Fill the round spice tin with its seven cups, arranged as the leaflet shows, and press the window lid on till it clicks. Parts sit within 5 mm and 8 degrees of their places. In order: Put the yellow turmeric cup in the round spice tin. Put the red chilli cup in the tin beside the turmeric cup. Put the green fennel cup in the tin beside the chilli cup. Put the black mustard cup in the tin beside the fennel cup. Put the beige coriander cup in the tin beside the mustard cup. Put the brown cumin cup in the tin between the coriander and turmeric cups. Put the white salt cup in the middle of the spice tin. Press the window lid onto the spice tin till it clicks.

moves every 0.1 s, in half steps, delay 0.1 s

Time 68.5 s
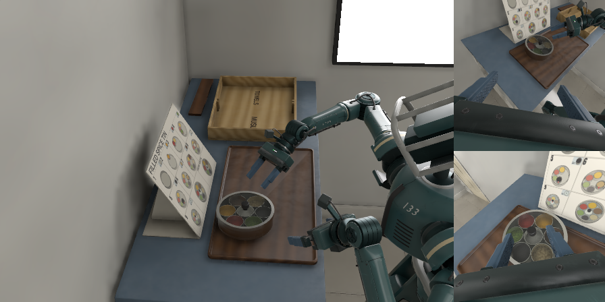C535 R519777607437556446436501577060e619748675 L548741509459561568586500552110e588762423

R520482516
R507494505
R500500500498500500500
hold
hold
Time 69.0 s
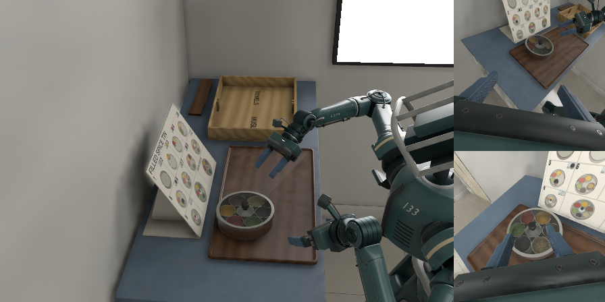C535 R524772611437555446436502577060e626747675 L548741509459561568586500552110e588762423

hold
R498500500
hold
hold
hold
hold
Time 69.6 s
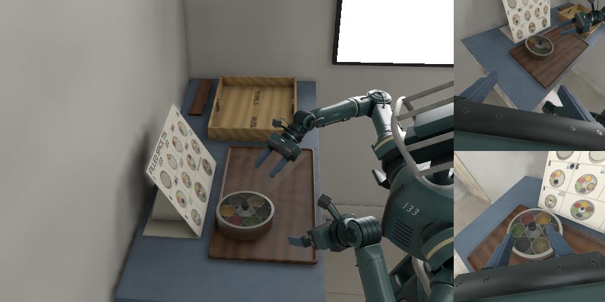C535 R524772611437555446436502577060e626747675 L548741509459561568586500552110e588762423

hold
hold
hold
hold
hold
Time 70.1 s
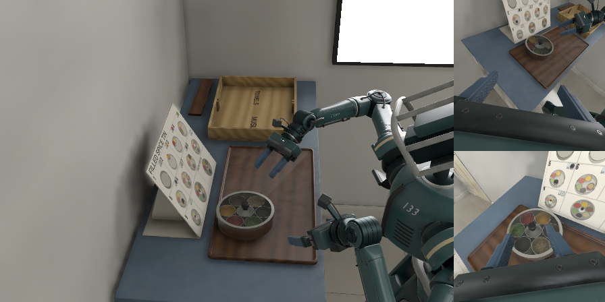C535 R524772611437555446436502577060e626747675 L548741509459561568586500552110e588762423

done
